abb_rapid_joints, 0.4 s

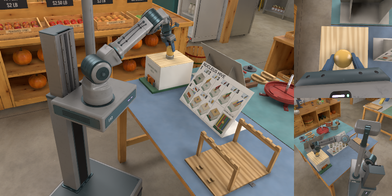R joints -63 59 44 63 -58 57 53, 183 724 1031, 20 32 -93, 85 -52 0, 52. Torso joints 600. Base. Camera 671 -856 1668, -32 78 -54, 91 41 5
MoveAbsJ [-62.7,59.2,43.8,62.8,-57.6,56.8,53.0], vmax, fine, tool0;
g_MoveTo 52.2;
Set_torso [599.7];
Set_base [0.0,0.0,0.0];

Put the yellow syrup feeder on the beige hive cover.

MoveAbsJ [-62.5,59.4,44.0,62.8,-57.4,56.6,52.7], vmax, fine, tool0;
g_MoveTo 82.2;
